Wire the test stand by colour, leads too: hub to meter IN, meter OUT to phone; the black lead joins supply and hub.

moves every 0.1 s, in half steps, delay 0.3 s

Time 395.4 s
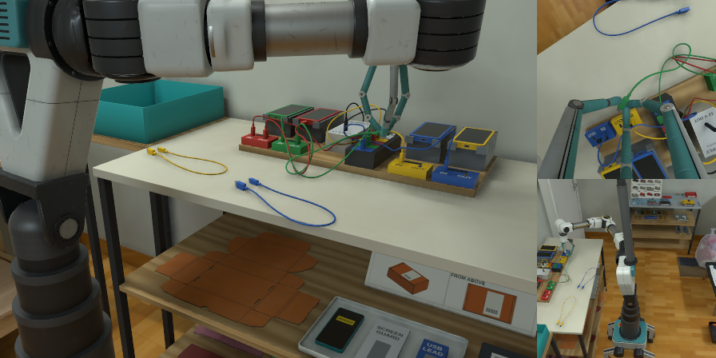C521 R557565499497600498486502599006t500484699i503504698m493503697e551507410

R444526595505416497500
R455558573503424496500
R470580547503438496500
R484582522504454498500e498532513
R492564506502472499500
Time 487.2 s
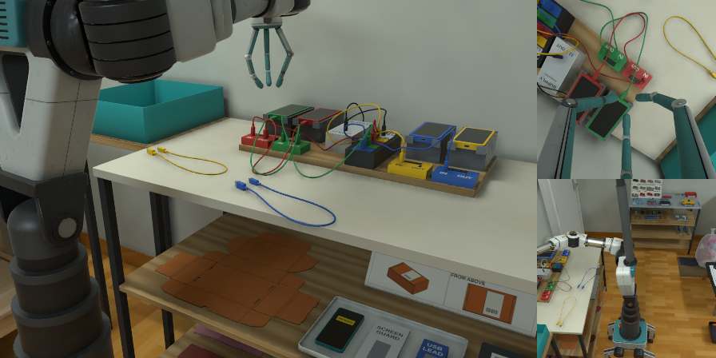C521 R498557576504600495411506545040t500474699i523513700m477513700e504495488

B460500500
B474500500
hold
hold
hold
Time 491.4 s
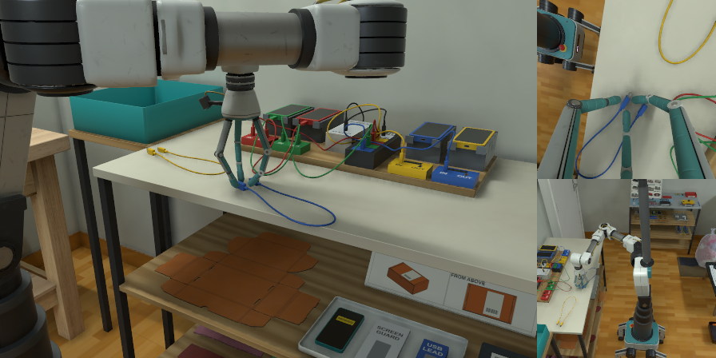C521 R484597494500600499573501568025t500481700i516509699m484510699e532514417

Rt500505500i496498500m504498500
hold
Rt500505500i496498500m504498500
Rt500505500i496498500m504498500
Rt500505500i497498500m504498500
Rt500500499i500499500m504497500
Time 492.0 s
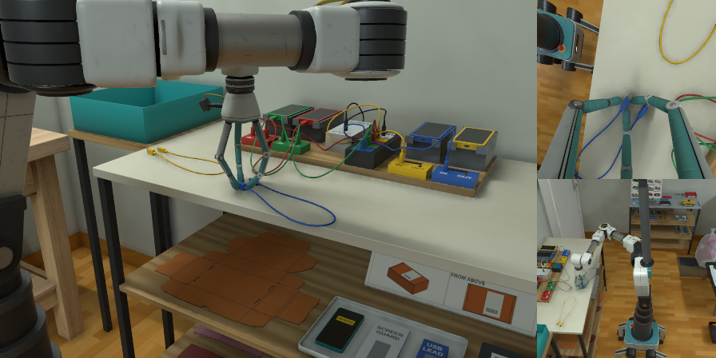C521 R484597494500600500573500568017t500486700i512507699m487508699e532514416

Rt500499499i501500500m504497500
Rm505496500
Rt500503499i497498499m502498499
Rt500508498i492495497m506496497
Rt500509497i491494496m506495496
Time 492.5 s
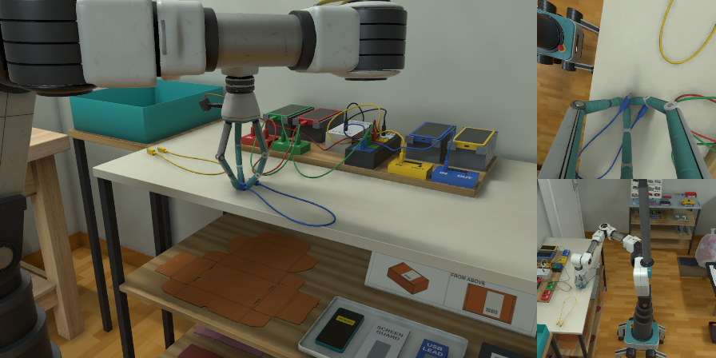C521 R484597494500600500573500568012t500486699i511507700m492506700e532514416

Ri494495498m506494497
Rt500507498i497495499
Ri498495499m504493498
hold
hold
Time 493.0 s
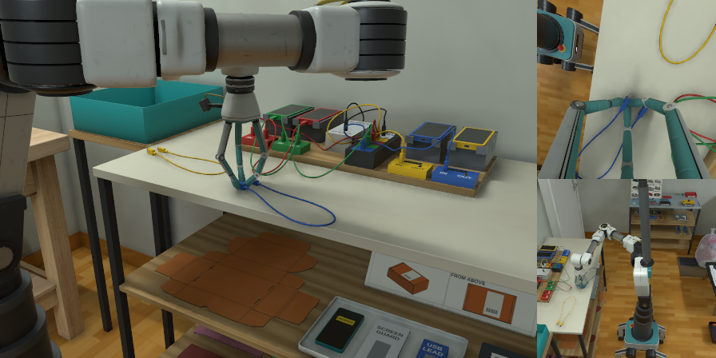C521 R484597494500600500573500568006t500488699i507506698m494506699e532514416

R505466504500490500500t500513496i492492496m508490495e501478497
R518434509500476500500t500519493i485487492m516485491
R546414523502452499500i485487492
R571416533500434500500t500519493
R594428541500422500500t500518493i487487493m514485492
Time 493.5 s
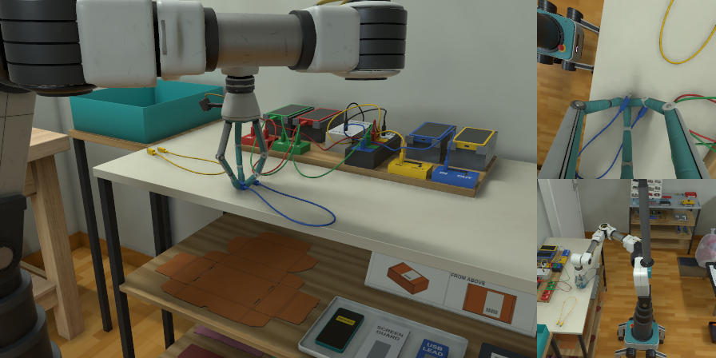C521 R485595494500600500571501571005t500488699i506505698m495505698e532511416

R602434548500418500500
R604442547499416498500e497478506
R605442549499416498500m513484492e493476513
R605444549501416497500
R606442548502416499500i488486493m513483492
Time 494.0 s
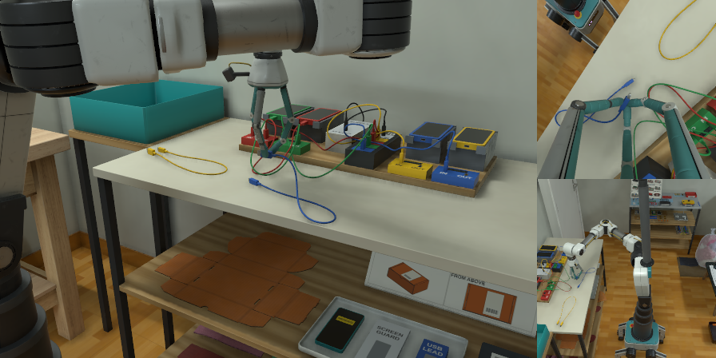C521 R500580501499600500533500595004t500488699i505504698m496504698e532506415

R604446547502416499500i483489492m518488491
R601454546501416497500
R596478545501416497500
R586504539501418497500e480506544
R561546527501428497500e487524536
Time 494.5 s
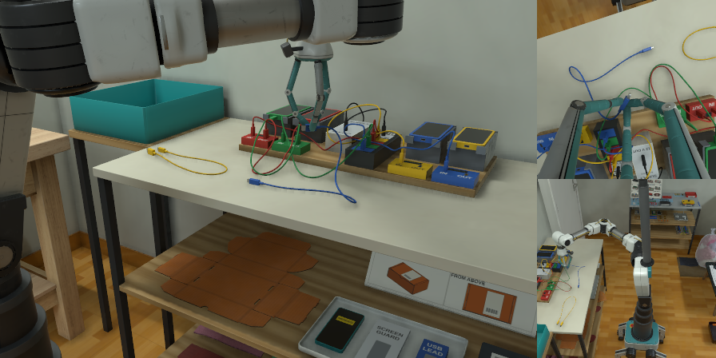C521 R525568511499600500470500595004t500488699i505504698m496504698e530502420

R535578515501442497500e494536519
R513584504501460497500
R503570501501472497500
R497540499t500517494i483487491m517486490
hold
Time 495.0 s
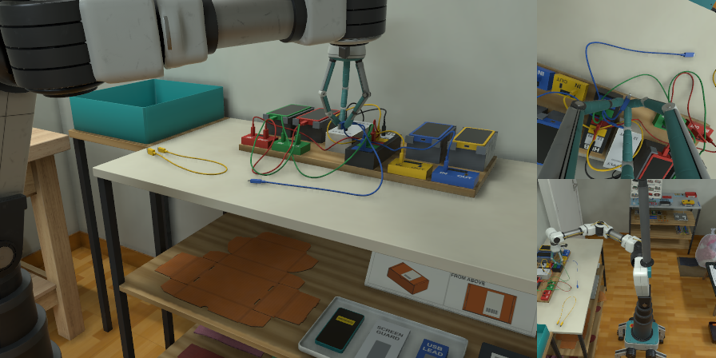C521 R542572519499600500423500564004t500488699i505505698m496505698e527504428

hold
hold
hold
hold
hold
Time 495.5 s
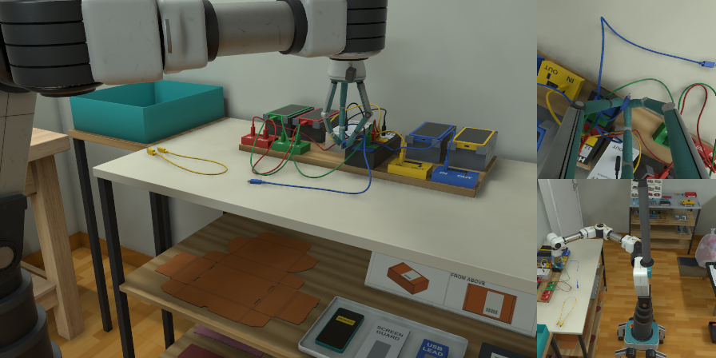C521 R543581519500600500416500554004t500488699i505505698m496505698e527508428

R498510501501500502500
R498522501
R498530501
R497528499m516485491
R498524501
R502528504
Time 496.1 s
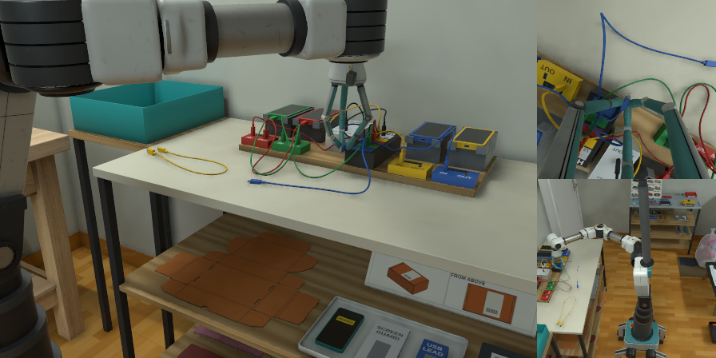C521 R543584519500600500416500554004t500488699i505505698m496505698e527509428

R505528509i483489492m516488492
R506522511
R502512508
Ri482488491
hold
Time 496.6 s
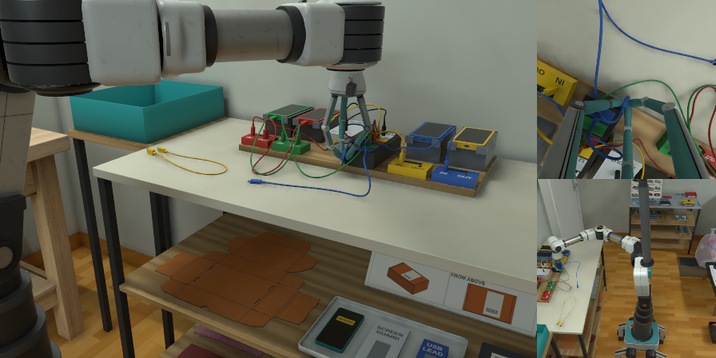C521 R543590520500600500416500554004t500488699i506505698m498505697e527513429

hold
Rt500518494
R500496504
R501496506
Rm516487492
R501496506
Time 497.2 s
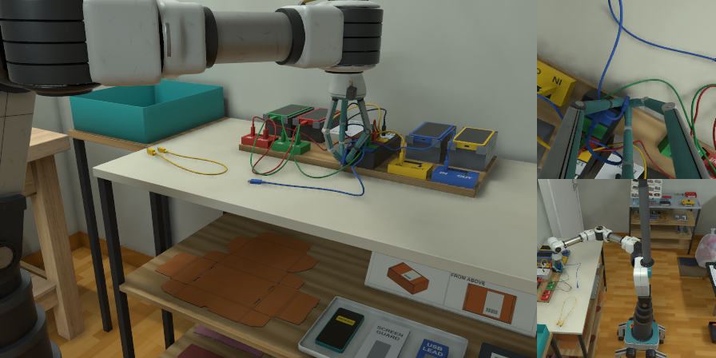C521 R543591520500600500416500554004t500488699i506505698m498505697e526514429

hold
hold
hold
R498496501t500521492i477486488m519485489
Rt500528488i469481482m527480483
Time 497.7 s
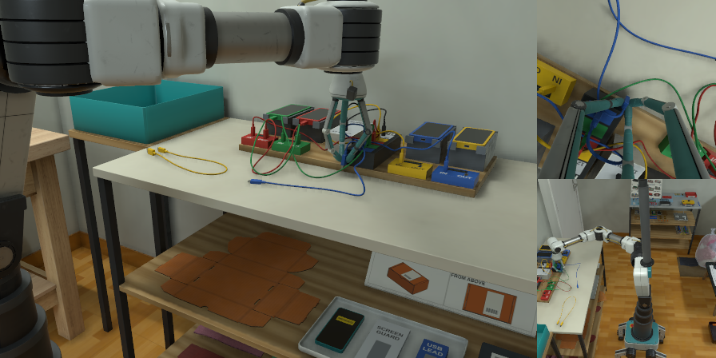C521 R544592521499600500416500554004t500488699i506505698m499505697e526514430

R497496499t500529487i467480481m529479482
R497494499t500529487
R492478493t500529487
R488456486e508478485
R487426484e508464485
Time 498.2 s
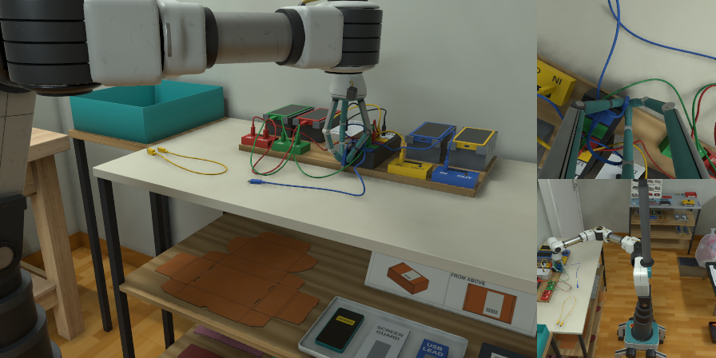C521 R544592521500600500416500554003t500489698i506505698m499505697e526514430

R491400487e503454489
R502376490502500499500e501448493
R516366487504500498500e501446488
R555388471509500495500e511460469
R596426454511500492500e520480447
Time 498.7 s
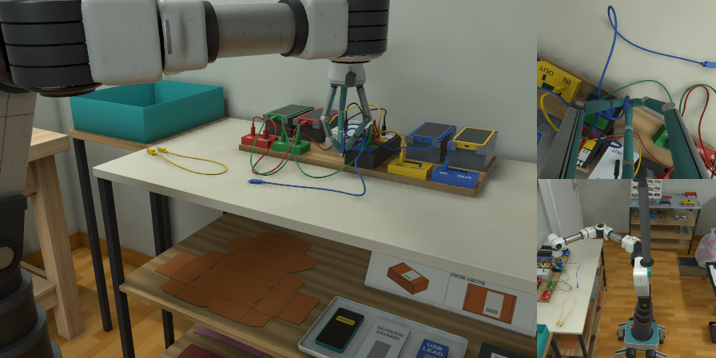C521 R542579518500600501416500554003t500490698i506505698m499505697e528506426

R630466441515500490500e527498434
R643490437515500490500e525510435
R644504434515500490500e521514437
R644512434517500489500
R644516434517500489500
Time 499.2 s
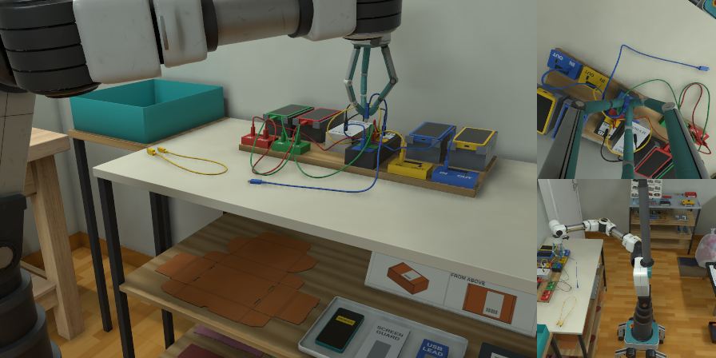C521 R557561512504600507416499554003t500490698i506505698m499505697e531500418

R642518435517500489500
R629530440515500490500
R611542449512500489500e505524479
R572554465509500491500
R535554481508500494500
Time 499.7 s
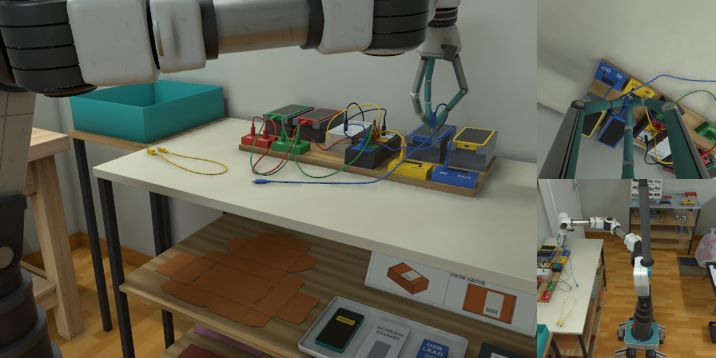C521 R593564497512597521416499554003t500490698i506505698m500505697e535505403

R510538493
hold
hold
hold
hold
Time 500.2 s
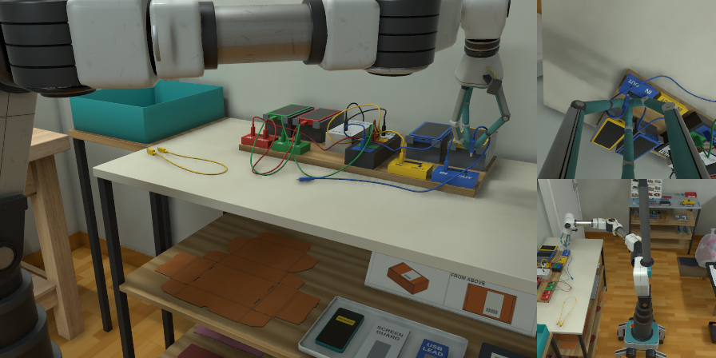C521 R606575491516595527415499553003t500490698i506505698m500505697e536510399

hold
hold
hold
hold
hold
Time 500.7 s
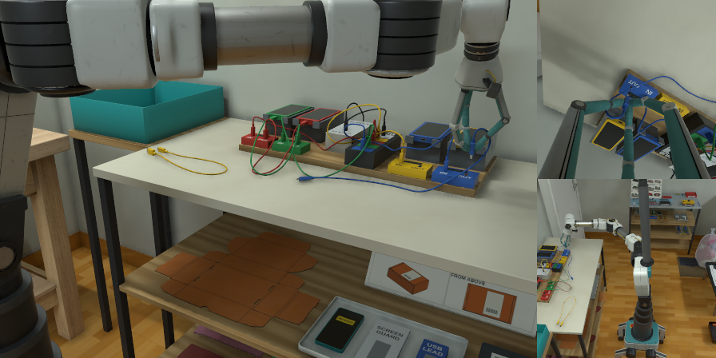C521 R606575491516595527416499554003t500490698i506505698m500505697e536510399

hold
hold
R497516506501510502500
R497532515501518506500
R497542515501518506500
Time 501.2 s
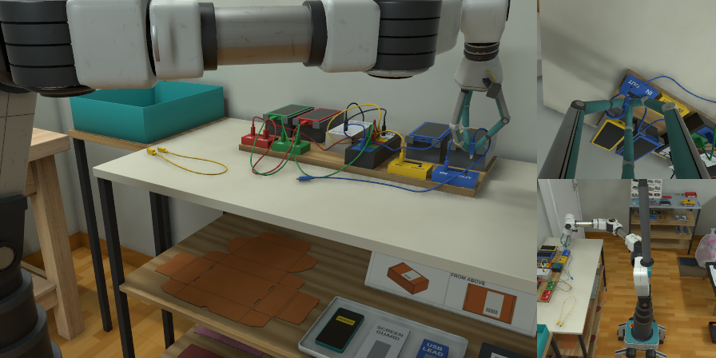C521 R606575491516595527416499554003t500490698i506505698m500505697e536510399

R497536511502512504500
R495526496
R492516489
R493508490
hold
